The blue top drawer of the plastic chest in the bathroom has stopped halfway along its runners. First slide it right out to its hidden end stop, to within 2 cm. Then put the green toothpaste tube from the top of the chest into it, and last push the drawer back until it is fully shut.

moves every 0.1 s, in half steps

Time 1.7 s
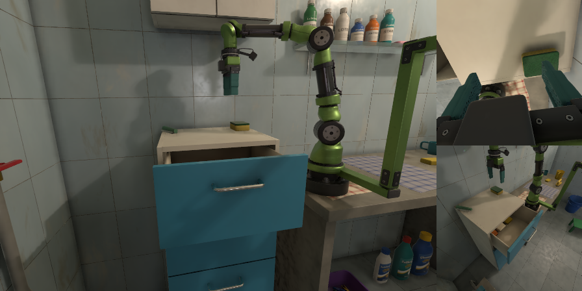C513 R510498458500600500479500598094e584455438

R500500500500500500460
R501502492500500500460
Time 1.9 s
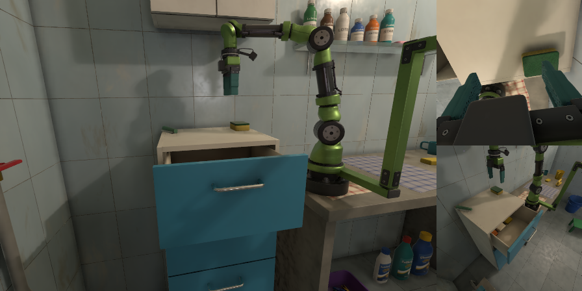C513 R510498458500600500479500598094e584455438

R500504479500500500460
R499510456
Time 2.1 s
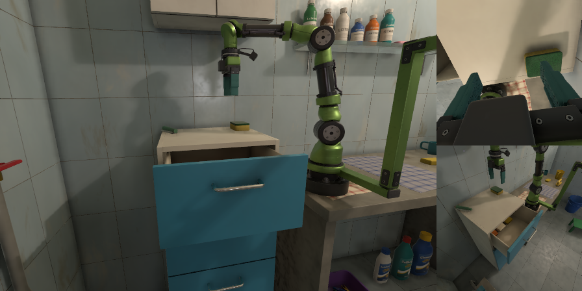C513 R510499455500600500479500598083e584455437

R498516430500500500460
R498520412500500500460
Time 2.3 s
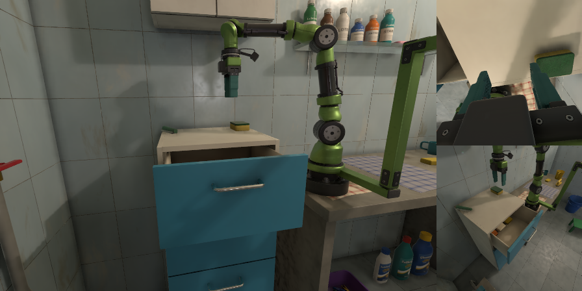C513 R510501447500600500479500598055e586455436

R501520402500500500466
R499522398
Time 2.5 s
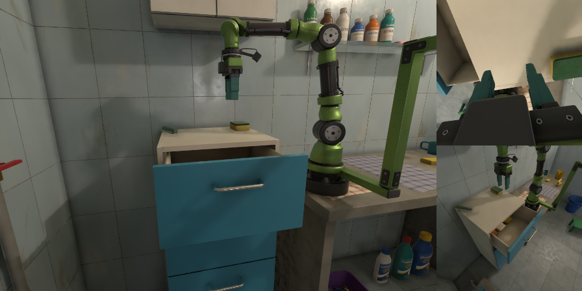C513 R510503436500600500479500598043e587455435

R498522396
R498524396
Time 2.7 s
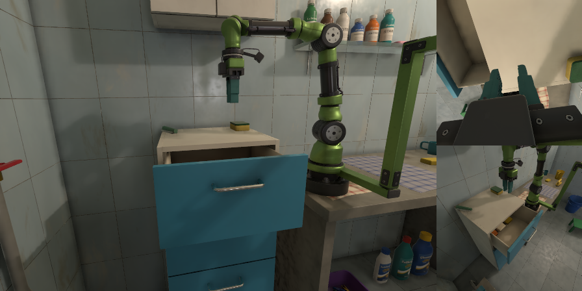C513 R510505428500600501479499598027e587455434

R499524398
R499522398
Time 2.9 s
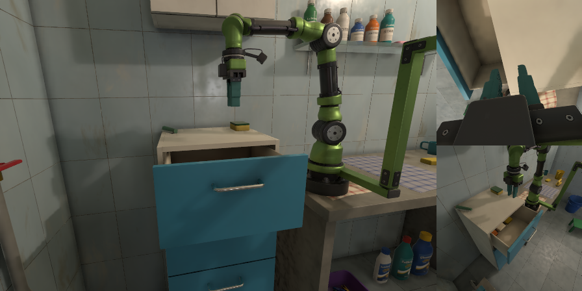C513 R510508414500600501479499598027e586455433

R499522398
R497522398
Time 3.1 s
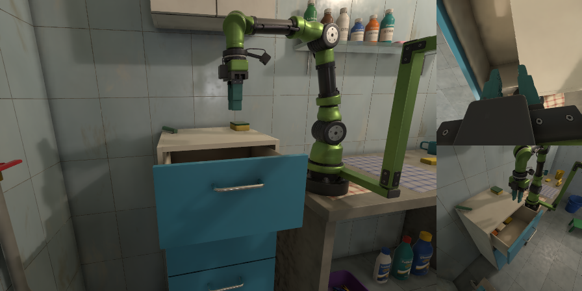C513 R510511403500600501479499598027e583455431

R497524398
R499524398
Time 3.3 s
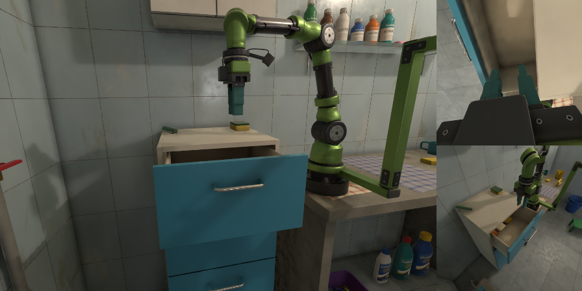C513 R510513392500600501479499598027e579456429

R499526398
R499532401
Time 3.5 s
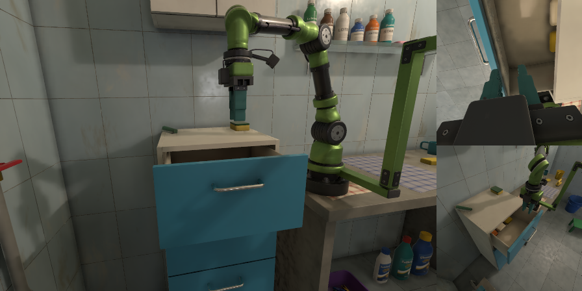C513 R510516381500600501479499598027e575458426

R499540403
R498550415
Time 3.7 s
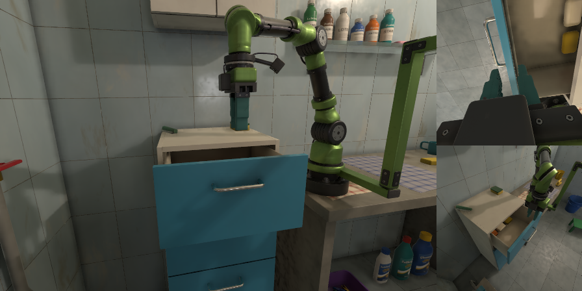C513 R510519374500600501479499598027e570460422

R498558430
R498556454
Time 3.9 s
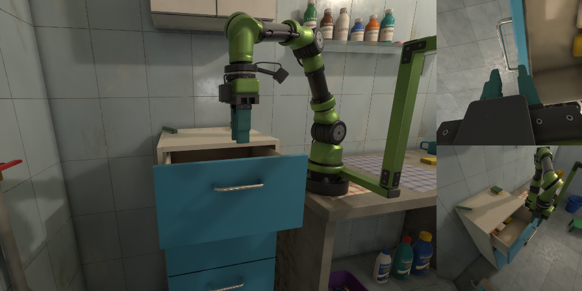C513 R510527364500600501479499598027e566462419

R499544477
R499526493
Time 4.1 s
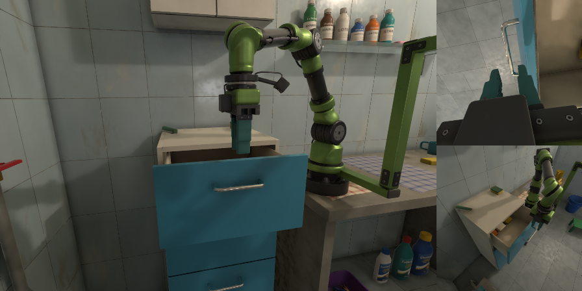C513 R510531363500600500479500598027e564463417

R499510498
R500502500
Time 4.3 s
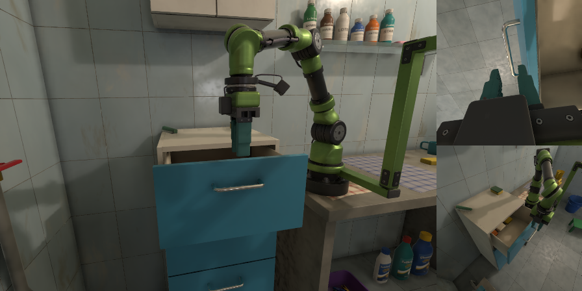C513 R510532363500600500479500598027e564463417

hold
hold
R500508500
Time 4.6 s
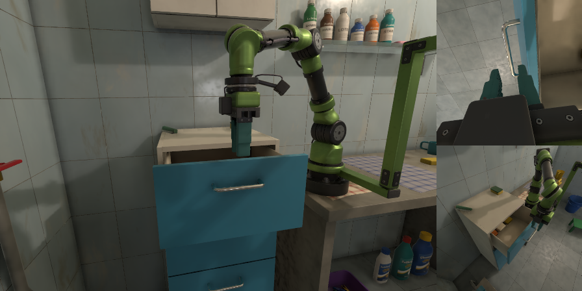C513 R510532363500600500479500598027e564463417

R500518500
R500538500
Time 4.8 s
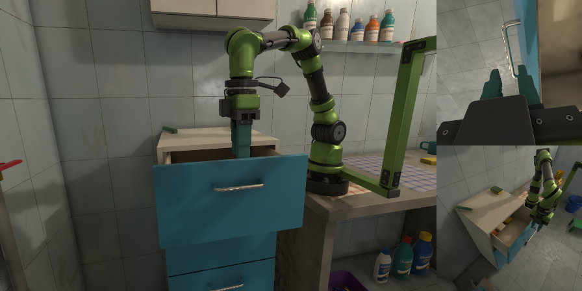C513 R510534363500600500479500598027e564464417

R500558497
R500570497
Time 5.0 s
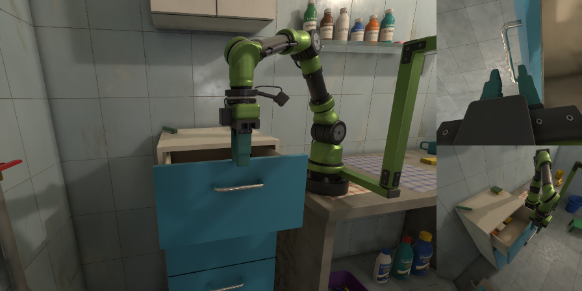C513 R510540362500600500479500598027e563464416

R502572499
R500562500
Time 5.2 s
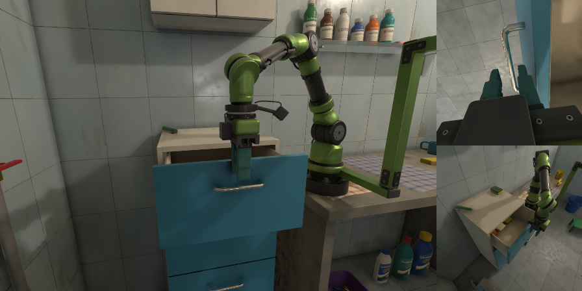C513 R510547362500600500479500598027e561466415

R500548500
R500536500
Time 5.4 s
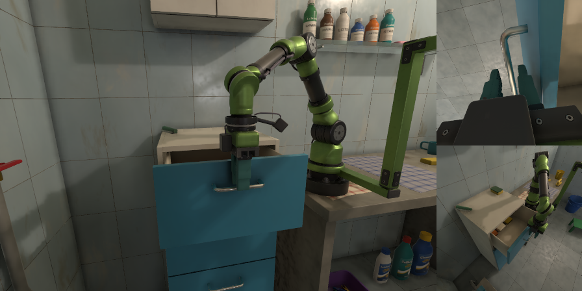C513 R510553362500600500479500598027e560467415

R500530500
R500518500
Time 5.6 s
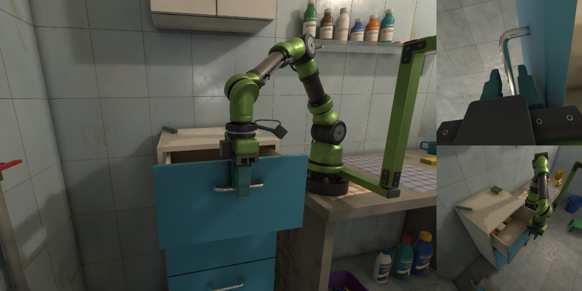C513 R510556362500600500479500598027e559467414

hold
hold
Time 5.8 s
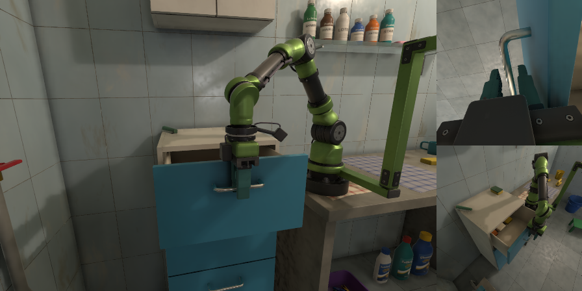C513 R510557362500600500479500598027e558468414

R500500500500502500473
hold
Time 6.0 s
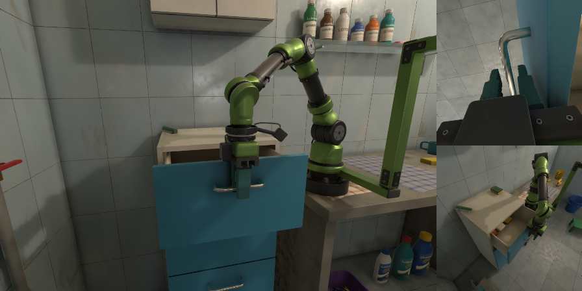C513 R510557362500600500480500598027e558467414

hold
hold
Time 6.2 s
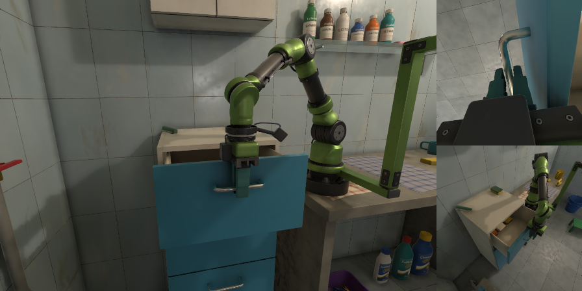C513 R510557362500600500480500598010e558468414

hold
hold
hold
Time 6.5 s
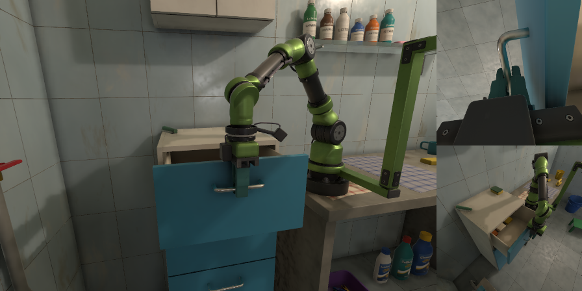C513 R510557362500600500479500598010e558468414

R502500493
R503500485
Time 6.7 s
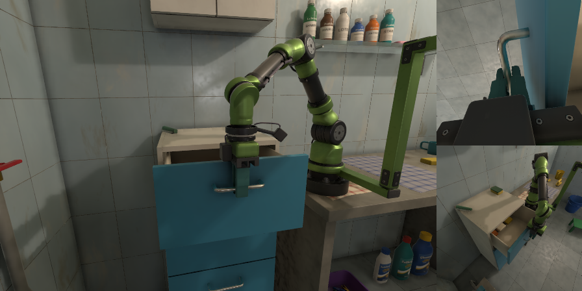C513 R510557362500600500479500598010e558468414

R507500471
R509500458
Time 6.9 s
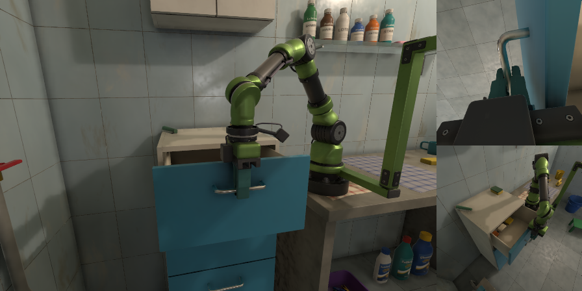C513 R510557360500600500479499598010e558468413

R511500446
R512500437
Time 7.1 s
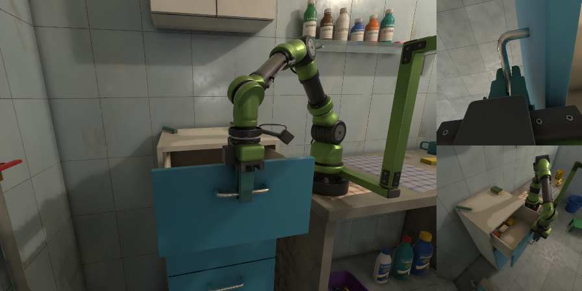C513 R512557354500600501479499598010e557470410

R512500437
R512500440
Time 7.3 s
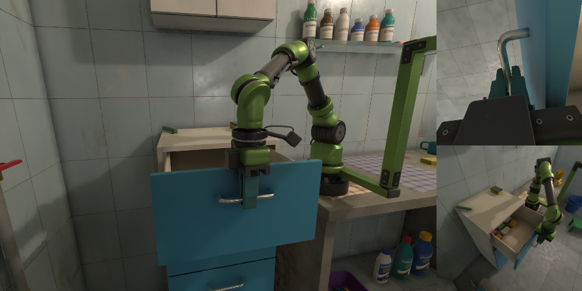C513 R513557348500600501479499598010e556472406

R510500450e488520476
R506500461
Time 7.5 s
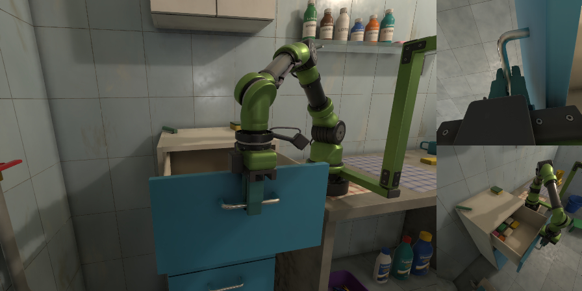C513 R514557343500600501479499598010e555474403

R503500476
hold
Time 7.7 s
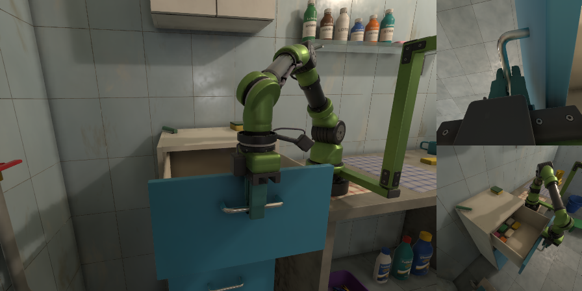C513 R515557340500600501479499598010e555475402

R500500497
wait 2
R500500494
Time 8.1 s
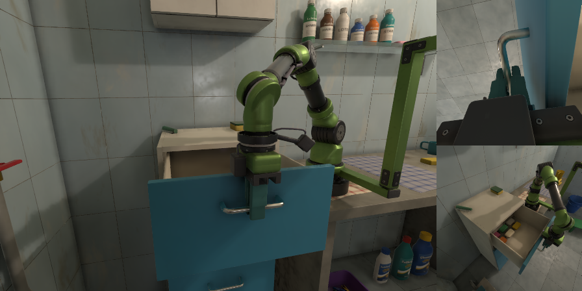C513 R515557340500600501479499598010e555475402

R501500492
R502500487
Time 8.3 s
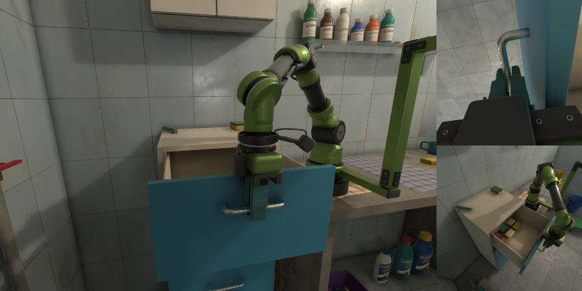C513 R515557339500600501479499598010e555476401

R501500486
R501500486
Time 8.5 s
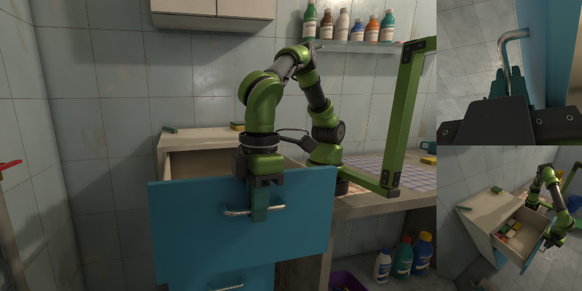C513 R515557338500600501479499598010e555476400

R501500486
R502500487
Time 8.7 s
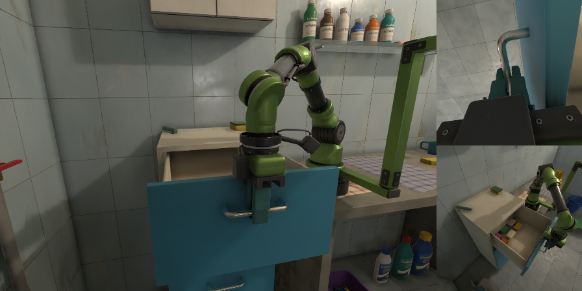C513 R515557336500600501479499598010e554477399

R501500486
R501500486
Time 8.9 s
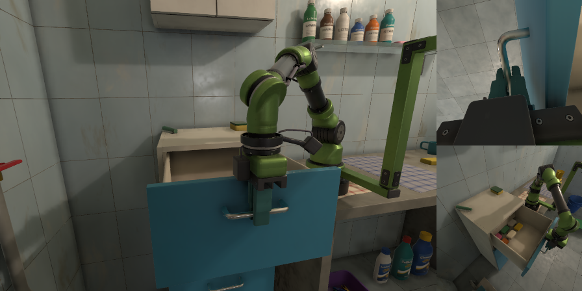C513 R516557335500600501479499598010e554477399

R501500486
R501500489
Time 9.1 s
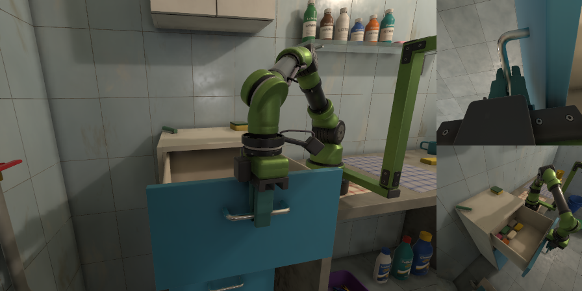C513 R516557334500600501479499598010e554478398

R501500486
R500500500500500500500
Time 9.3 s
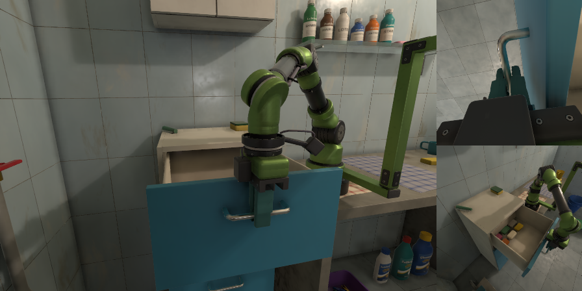C513 R516557334500600501479499598010e554478398

hold
R500500500497502500500
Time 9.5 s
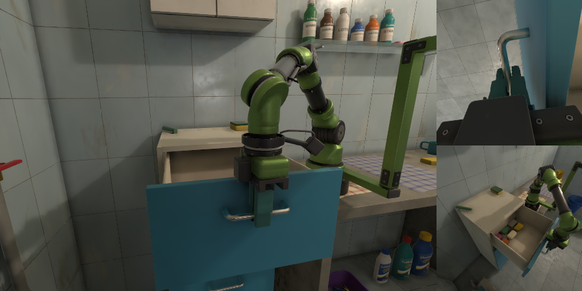C513 R516557334500600501479499598010e554478398

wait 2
R500500500500502500500
R499500498500502500518
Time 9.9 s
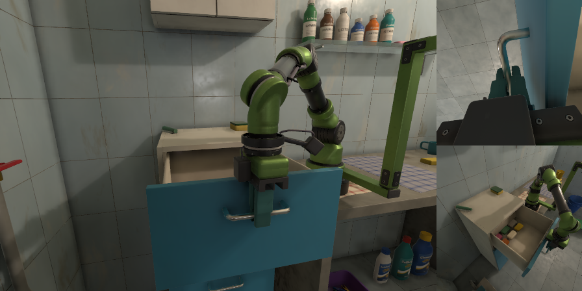C513 R516557334500600501479500598010e554478398

hold
hold
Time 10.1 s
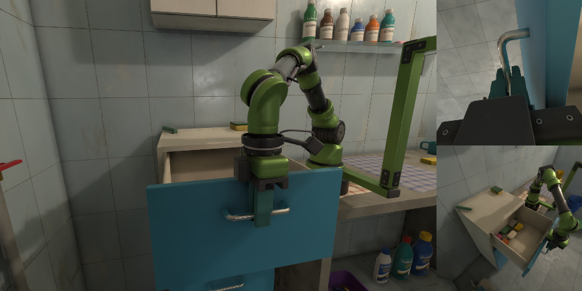C513 R516557334500600500479500598017e554478398

hold
R498500501500502500500
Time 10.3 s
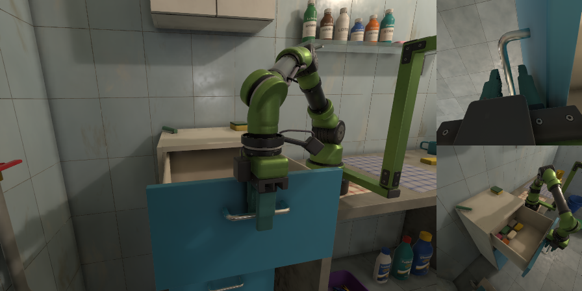C513 R516557334500600500479500598028e554478398

hold
hold
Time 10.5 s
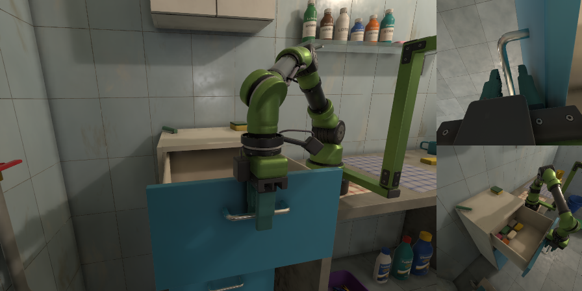C513 R516557334500600500480500598028e554478398

R500488500
R500472500
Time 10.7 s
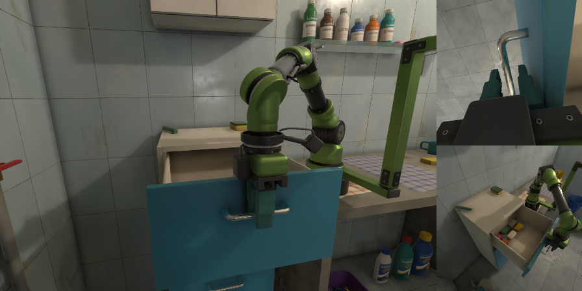C513 R516555334500600500480500598028e555478398

R500446500
R500424500
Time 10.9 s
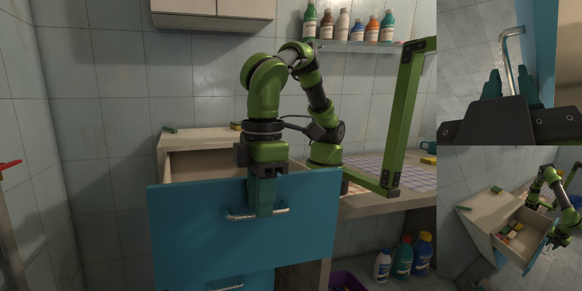C513 R516549334500600500480500598028e556477399

R500406503
R497398505
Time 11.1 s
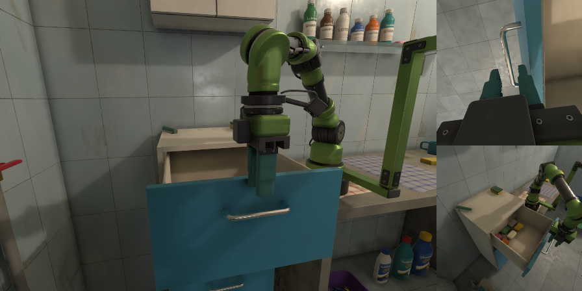C513 R515538335500600500480500598028e557475399

R487408527501504502500
R473426555501508504500
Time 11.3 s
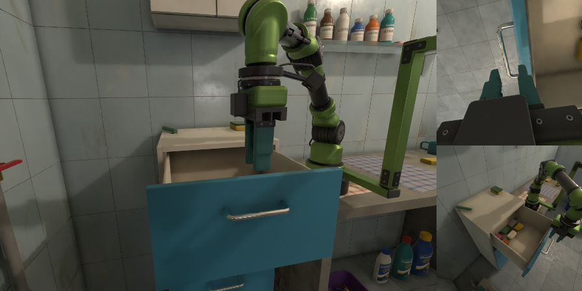C513 R514531337500600500481500598028e559473400

R460454579504516507500
R452480591503522510500
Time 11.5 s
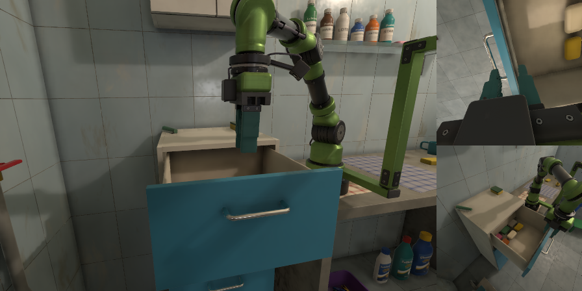C513 R509525347496600502488498599028e560470405

R451494597505526512500
R450496598506528513500
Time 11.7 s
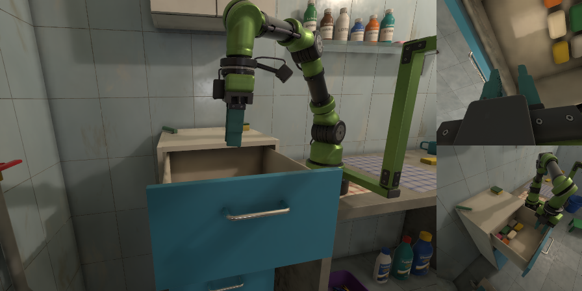C513 R504524357492600504498496600028e562467410

R450494598506528513500
R448494600506528513500
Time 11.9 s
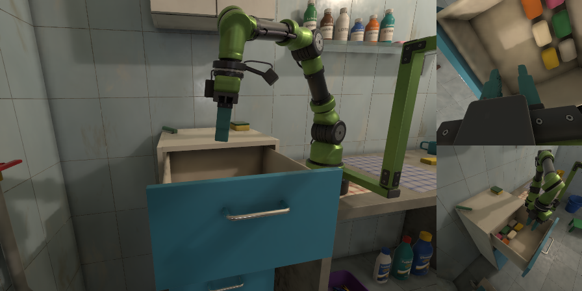C513 R498524368487599507509495599028e564465414

R450496601506528513500
R451496600506528513500
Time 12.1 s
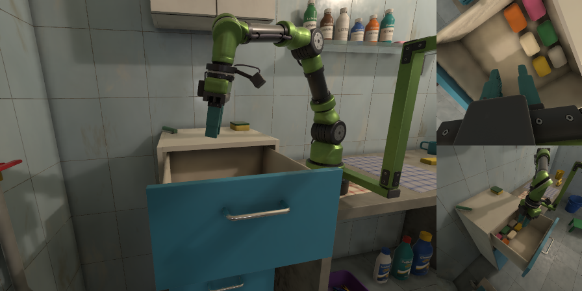C513 R492523379483598510519493598028e565463417

R450494598506530513500
R448494600507530515500
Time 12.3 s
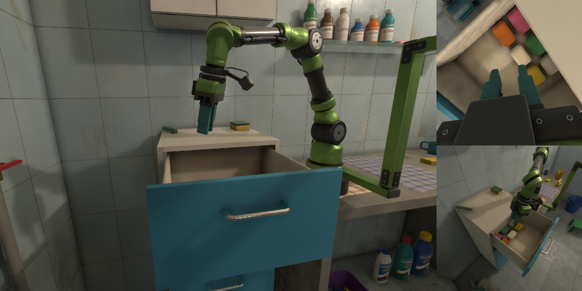C513 R487523389480597514530492595028e566462420

R450494601506528516500
R451494600505528515500
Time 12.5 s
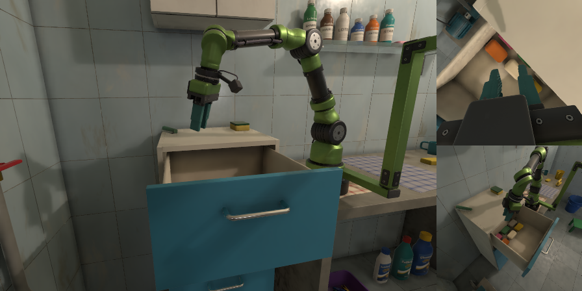C513 R481522400476595518540493591028e566462422

R451494600506528513500
R451494600506528513500
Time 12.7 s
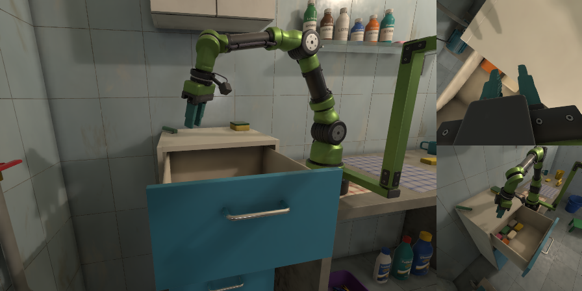C513 R476521410474594523550493586028e565462423

R451494600506530513500
R451494600505530515500
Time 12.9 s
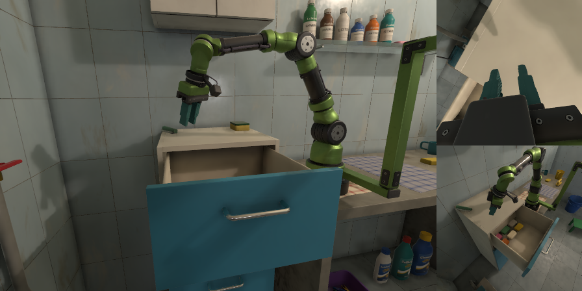C513 R471521421472592527560494580028e563463425

R451494600506528516500e474512519
R451494600507528515500
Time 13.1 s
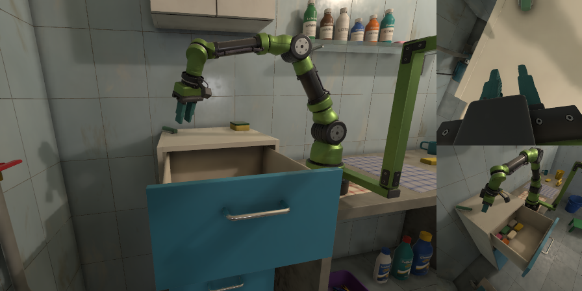C513 R465520432470590532568496573028e560464426

R451494600506526513500
R453494598503522510500
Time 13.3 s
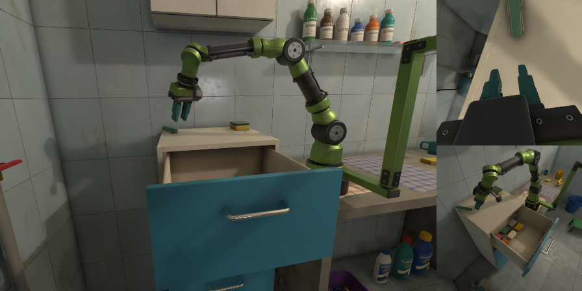C513 R460520442470588537575498566028e556466428

R456494593502514509500
R459494585501508504500
